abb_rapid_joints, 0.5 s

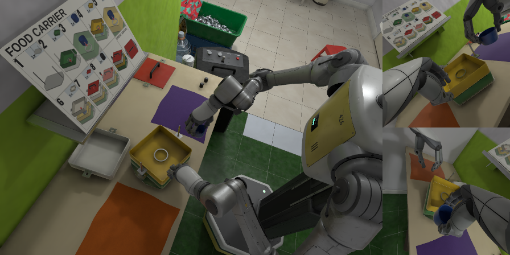R joints 33 27 -50 127 31 -84 27, 505 -3 1009, -1 -1 -100, 66 75 -1, 46, tips 13 18 134, 25 81 135, 6 81 135, -12 75 131. L joints -4 30 -19 136 19 -64 13, 503 221 993, 28 -13 -95, -86 40 -30, 26, tips 15 -30 134, 25 -72 135, 7 -72 136, -11 -73 131. Torso joints 862. Base. Camera 466 534 1817, 8 -55 -83, -93 -33 14
T_ROB_R: MoveAbsJ [32.8,26.9,-50.2,126.8,31.1,-84.3,27.0], vmax, fine, tool0;
T_ROB_R: g_MoveTo 46.4;
T_ROB_R: Set_thumb [13.3,18.5,133.9];
T_ROB_R: Set_index [25.3,81.0,135.5];
T_ROB_R: Set_middle [6.3,81.0,135.5];
T_ROB_R: Set_ring [-11.5,75.2,131.4];
T_ROB_L: MoveAbsJ [-4.0,30.4,-18.7,136.2,19.4,-64.0,12.7], vmax, fine, tool0;
T_ROB_L: g_MoveTo 26.0;
T_ROB_L: Set_thumb [15.1,-29.5,134.5];
T_ROB_L: Set_index [24.9,-71.7,135.2];
T_ROB_L: Set_middle [6.9,-71.8,135.6];
T_ROB_L: Set_ring [-11.4,-72.5,131.3];
Set_torso [862.2];
Set_base [0.0,0.0,0.0];

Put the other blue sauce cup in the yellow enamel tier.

T_ROB_R: MoveAbsJ [43.2,18.5,-53.6,103.1,42.1,-70.8,10.3], vmax, fine, tool0;
T_ROB_R: g_MoveTo 31.4;
T_ROB_R: Set_thumb [14.3,35.4,130.9];
T_ROB_R: Set_index [24.0,69.7,133.5];
T_ROB_R: Set_middle [6.3,74.8,134.1];
T_ROB_L: MoveAbsJ [-4.1,30.5,-18.6,136.2,19.5,-63.9,12.7], vmax, fine, tool0;
T_ROB_L: g_MoveTo 26.2;
T_ROB_L: Set_thumb [14.6,-29.6,134.4];
T_ROB_L: Set_index [24.9,-71.8,135.2];
T_ROB_L: Set_ring [-11.4,-72.6,131.2];
Set_base [-0.2,-0.1,0.0];
